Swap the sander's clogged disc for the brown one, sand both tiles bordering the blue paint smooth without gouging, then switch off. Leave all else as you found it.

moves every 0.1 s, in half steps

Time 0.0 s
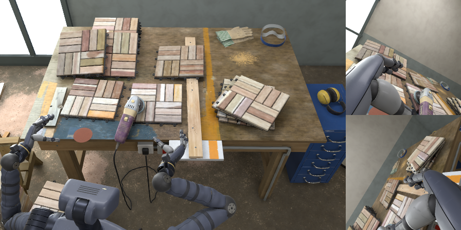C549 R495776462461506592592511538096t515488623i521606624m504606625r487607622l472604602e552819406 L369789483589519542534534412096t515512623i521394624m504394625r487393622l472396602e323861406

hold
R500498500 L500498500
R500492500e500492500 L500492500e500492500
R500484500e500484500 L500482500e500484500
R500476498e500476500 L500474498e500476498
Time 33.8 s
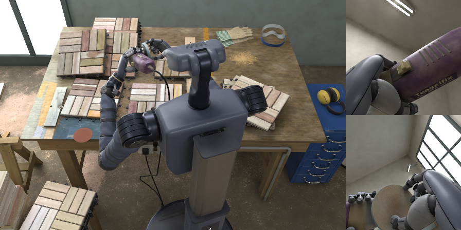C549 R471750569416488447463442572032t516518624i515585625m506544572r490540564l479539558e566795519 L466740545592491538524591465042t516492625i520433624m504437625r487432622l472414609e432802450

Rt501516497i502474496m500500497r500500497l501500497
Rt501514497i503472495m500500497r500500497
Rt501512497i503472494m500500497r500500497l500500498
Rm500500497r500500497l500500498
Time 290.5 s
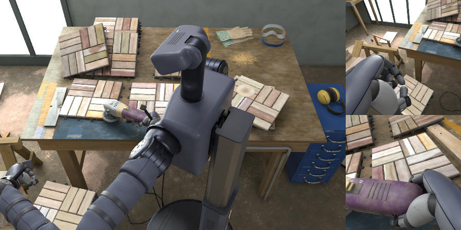C549 R462823523435571528551513585038t513513627i519573626m503558626r488558622l473560609e557793505 L376766406535588531566500425000t518463606i519444608m506456574r490460566l479461560e437718324

hold
hold
hold
hold
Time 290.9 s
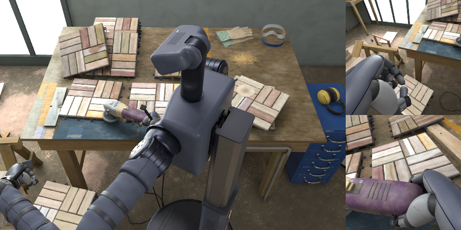C549 R462823523435571528551513585038t513513627i519573626m503558626r488558622l473560609e557793505 L376766406535588531566500425000t518463606i519444608m506456574r490460566l479461560e437718324

hold
hold
hold
hold
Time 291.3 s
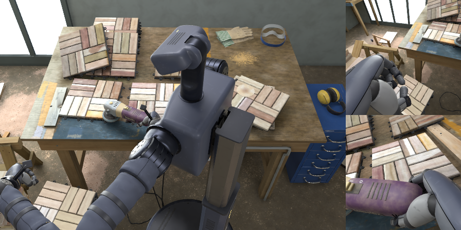C549 R462823523435571528551513585038t513513627i519573626m503558626r488558622l473560609e557793505 L376766406535588531566500425000t518463606i519444608m506456574r490460566l479461560e437718324

hold
hold
hold
hold
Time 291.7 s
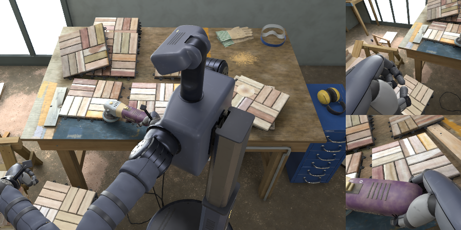C549 R462823523435571528551513585038t513513627i519573626m503558626r488558622l473560609e557793505 L376766406535588531566500425000t518463606i519444608m506456574r490460566l479461560e437718324

hold
R502452498e498500482
R502420498e496502467
R504436498t503522499i502480495e497500477
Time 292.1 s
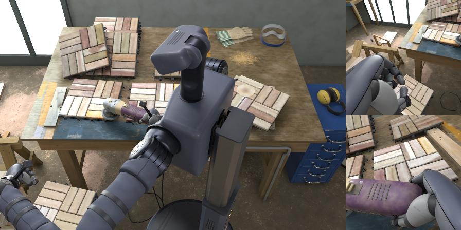C549 R461815523435571528551513585038t514513627i518573626m503558626r488558622l473561609e557794502 L376766406535588531566500425000t518463606i519444608m506456574r490460566l479461560e437718324

R506470497e501496494
Re504496500
R502490500
hold
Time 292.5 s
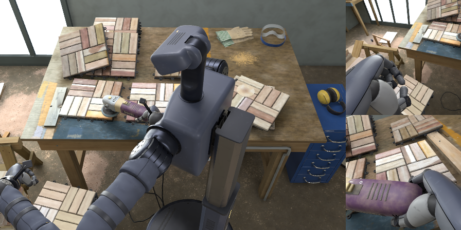C549 R462813523435571528551513585039t512512627i519573626m503558626r488558622l473561609e557794501 L376766406535588531566500425000t518463606i519444608m506456574r490460566l479461560e437718324

hold
hold
B500500496
B500500487
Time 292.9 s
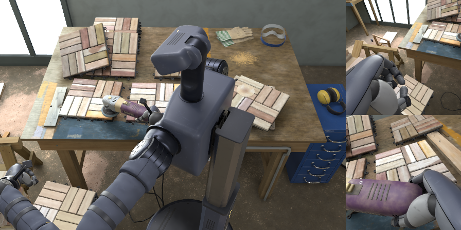C549 R462813523435570528551513585039t512512627i519573626m503558626r488558622l473561609e557794501 L376766407535588531566500425000t518463606i519444608m506456574r490460566l479461560e437718324

Rt505522499 B500500474
R506492501 L502498502 B500500461
R506494501503502508500 B500500451
B500500442
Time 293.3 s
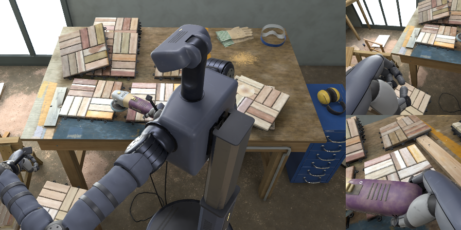C549 R472813529439571535560513579039t512512627i519573626m503558626r488558622l473561609e564794497 L374766423539588527558500418000t518463606i519444608m506456574r490460566l479461560e425718335

B500500435
R504490498 L502500500 B500500430
B500500426
R504490498505500509500 L504498498 B500500424
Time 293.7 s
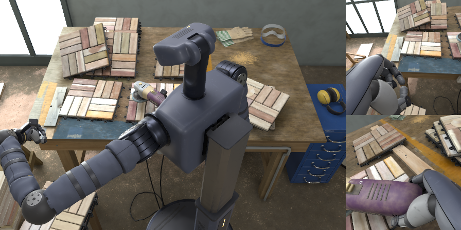C549 R494813538448571548576513564039t512512627i519573626m503558626r488558622l473561609e577794487 L375766456543588518539500408000t518463606i519444608m506456574r490460566l479461560e406719358

R504490498505500509500 B500500425
B500500428
Rt506522499 B499500432
B499500439
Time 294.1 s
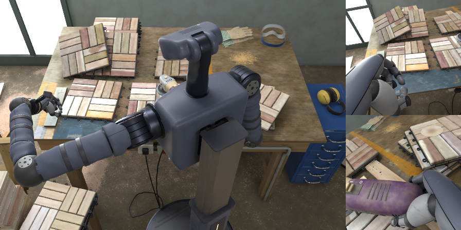C549 R518813543459571558588514545038t513512627i519573626m503558626r488558622l473561609e587794474 L384766489546588508518500402000t518463606i519444608m506456574r490460566l479461560e392719386

R501490494 L501498494 B500500448
B500500458
B500500468
R500492496510498503500 B500500480
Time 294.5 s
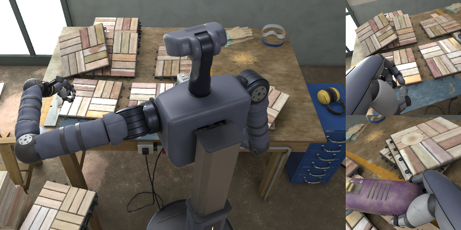C549 R533813543467571563593514533038t513513627i519573626m503558626r488558622l473561609e592794465 L393766507547588502504500400000t518463606i519444608m506456574r490460566l479461560e387718405

L499498494 B500500492
R498490496 L497498492
hold
R500490496510498503500
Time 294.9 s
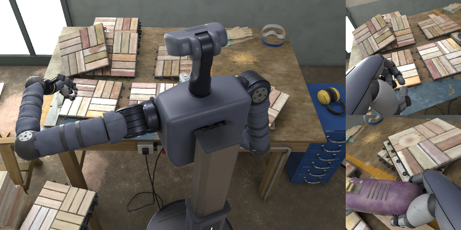C549 R534813543468570563594514532038t513513627i519573626m503558626r488558622l473561609e592794464 L393766509547588501503500400000t518463606i519444608m506456574r490460566l479461560e387718406

hold
L502498498
hold
hold
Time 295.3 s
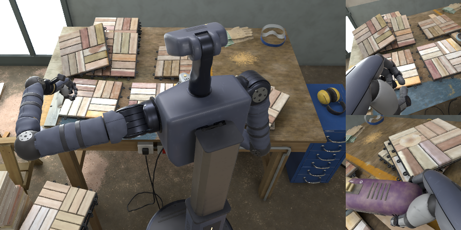C549 R534813543468570563594514532038t513513627i519573626m503558626r488558622l473561609e593794464 L393766509547588501503500400000t518463606i519444608m506456574r490460566l479461560e387718406

hold
hold
hold
hold
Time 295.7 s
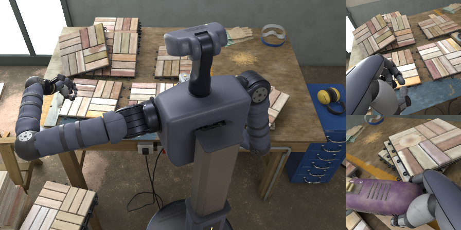C549 R534813543468570563594513532038t513513627i519573626m503558626r488558622l473561609e593794464 L393766509547588501503500400000t518463606i519444608m506456574r490460566l479461560e387718406

hold
hold
R489490495508490503500 L516502504
R474490495508482503500 L535504514
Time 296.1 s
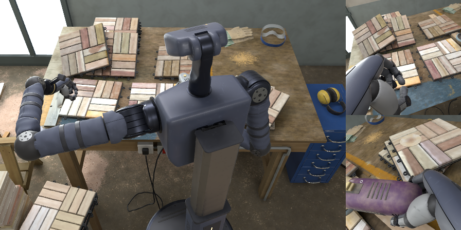C549 R533813542467571562593513535038t514513627i519574626m503559626r488558622l473561609e593794465 L395766509547588501503500400000t518463606i519444608m506456574r490460566l479461560e387718407

R462488496509474505500 L552508522
R456488497510468503500 L561510527500498500500
R450486496508464503500 L567510530
R448488494507464505500e508496531 L567508530
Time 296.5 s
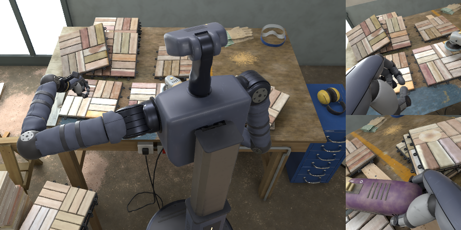C549 R522813542454571553583513554038t513513627i519574626m503559626r488558622l473561609e594794468 L407768516547588501503500400000t518463606i519444608m506456574r490460566l479461560e386723411

R450488496507464505500e508496533 L567510530
R452486496507464505500e506494531 L567510530500498500500
R450486496507464507500e506492531 L567510530
R450486496507464509500e504490531 L567508530
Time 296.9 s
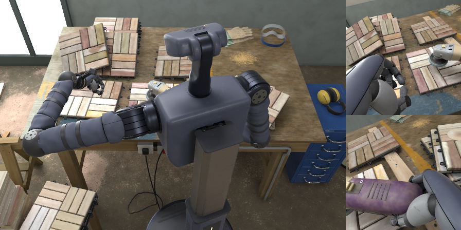C549 R510812541442572538566513574038t513513627i519574626m503559626r488558622l473561609e594794476 L422771523547588502504499400000t518463606i519444608m506456574r490460566l479461560e386731419

R452488498507466509500e502490532 L569510530
R450486498505466509500e500490536 L569510530502498500500
R450486498505464507500e498490538 L567510530
R450486498505464509500e498490538 L567510530
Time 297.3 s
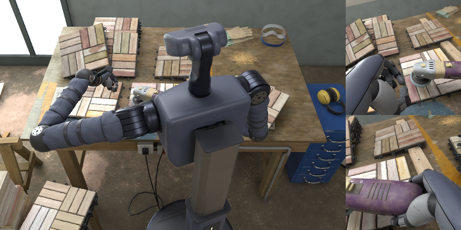C549 R498811541435573522544512589038t513513627i519574626m503559626r488558622l473561609e593793485 L437773530547588502505500400000t518463606i519444608m506456574r490460566l479461560e387738429

R450488498503464510500e495490540 L567514530500498500500
R450486498503466510500e493488543 L563520528
R448486498503466508500e489486545 L552534522
R448486498501466510500e487484545 L537546514
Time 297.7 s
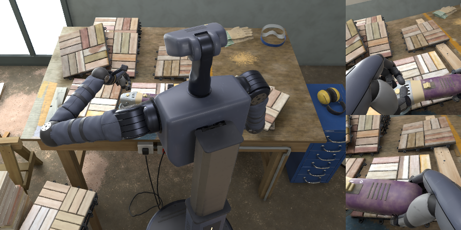C549 R486811540432573504520513597038t513513627i519574626m503559626r488558622l473561609e590791495 L450779537547588502506500400000t518463606i519444608m506456574r490460566l479461560e391746440

R458486497501470510500e490486535 L520542504
R470486498501478510500 L506530499
R486486498 L502514496
R498488498501496512500 L502502496
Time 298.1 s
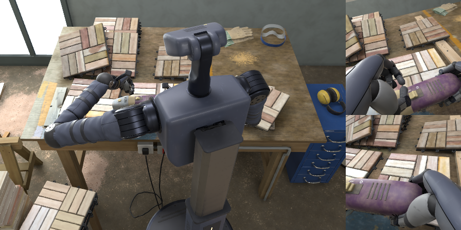C549 R478810539433574493504513599038t513513627i519574626m503559626r488558622l473561609e588789501 L452786538547588503506500400000t518463606i519444608m506456574r490460566l479461560e392750441

R502488498
hold
hold
hold
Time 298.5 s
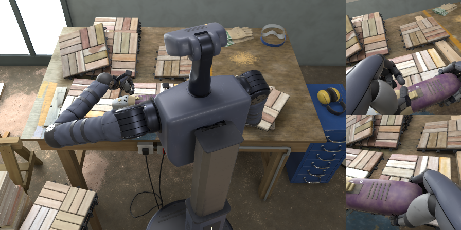C549 R478810539432573493503513599038t513513627i519574626m503559626r488558622l473561609e588789501 L452786538547588503506500400000t518463606i519444608m506456574r490460566l479461560e392750441

hold
R500490496 L500498498
hold
hold
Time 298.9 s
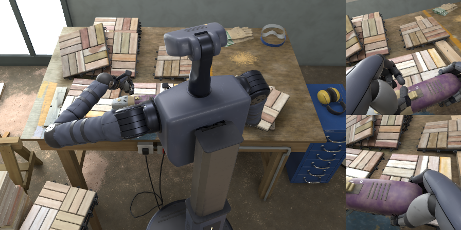C549 R478810539432573493503513599038t513513627i519574626m503559626r488558622l473561609e588789501 L452786538547588503506500400000t518463606i519444608m506456574r490460566l479461560e392750441

hold
hold
L502498496
hold
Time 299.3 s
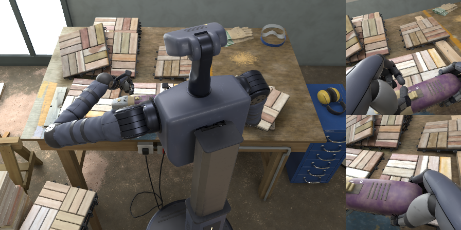C549 R478810539432573493503513599038t513513627i519574626m503559626r488558622l473561609e588789501 L452786538547588503506500400000t518463606i519444608m506456574r490460566l479461560e392750441

hold
hold
hold
hold
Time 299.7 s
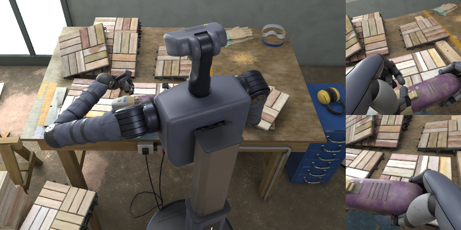C549 R478810539432573493503513599038t513513627i519574626m503559626r488558622l473561609e588789501 L452786538547588503506500400000t518463606i519444608m506456574r490460566l479461560e392750441

hold
hold
hold
hold
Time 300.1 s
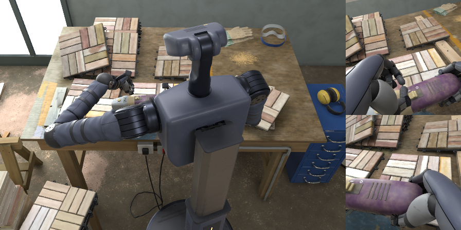C549 R478810539432573493503513599038t513513627i519574626m503559626r488558622l473561609e588789501 L452786538547588503506500400000t518463606i519444608m506456574r490460566l479461560e392750441

hold
hold
hold
hold
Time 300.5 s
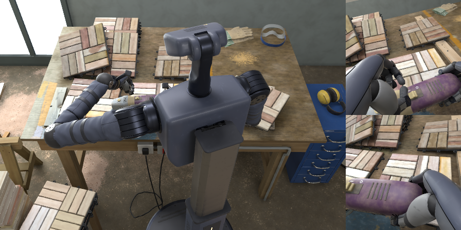C549 R478810539432573493503513599038t513513627i519574626m503559626r488558622l473561609e588789501 L452786538547588503506500400000t518463606i519444608m506456574r490460566l479461560e392750441

hold
hold
hold
hold
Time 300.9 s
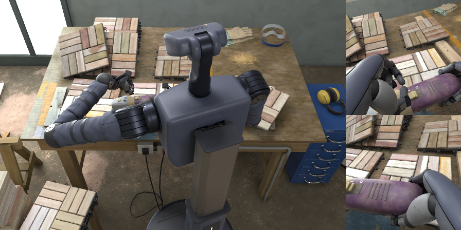C549 R478810539432573493503513599038t513513627i519574626m503559626r488558622l473561609e588789501 L452786538547588503506500400000t518463606i519444608m506456574r490460566l479461560e392750441

hold
hold
hold
hold
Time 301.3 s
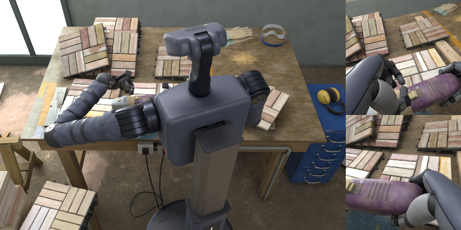C549 R478810539432573493503513599038t513513627i519574626m503559626r488558622l473561609e588789501 L452786538547588503506500400000t518463606i519444608m506456574r490460566l479461560e392750441

hold
hold
hold
hold
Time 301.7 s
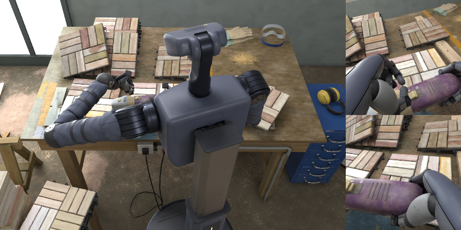C549 R478810539432573493503513599038t513513627i519574626m503559626r488558622l473561609e588789501 L452786538547588503506500400000t518463606i519444608m506456574r490460566l479461560e392750441

hold
hold
hold
hold
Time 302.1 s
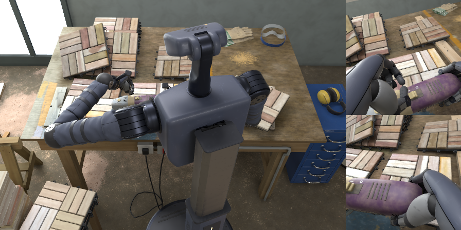C549 R478810539432573493503513599038t513513627i519574626m503559626r488558622l473561609e588789501 L452786538547588503506500400000t518463606i519444608m506456574r490460566l479461560e392750441

hold
hold
hold
hold
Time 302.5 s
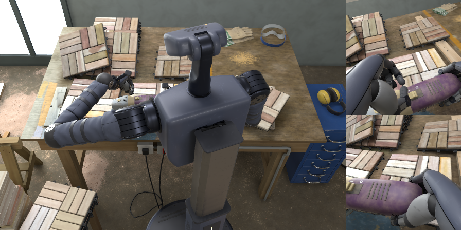C549 R478810539432573493503513599038t513513627i519574626m503559626r488558622l473561609e588789501 L452786538547588503506500400000t518463606i519444608m506456574r490460566l479461560e392750441

hold
hold
hold
hold
